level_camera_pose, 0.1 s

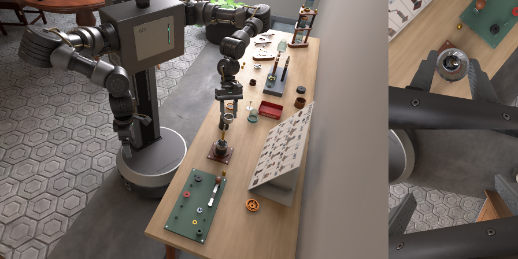R -230 803 725, 0 100 0, 10 0 -100, 110. L 177 793 889, 7 87 -49, -99 0 -14, 43. Base. Camera 1764, 2 70 71, 100 -3 0
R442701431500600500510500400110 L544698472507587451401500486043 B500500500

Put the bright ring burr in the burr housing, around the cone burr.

R443701431 L541701471507587450401500486037
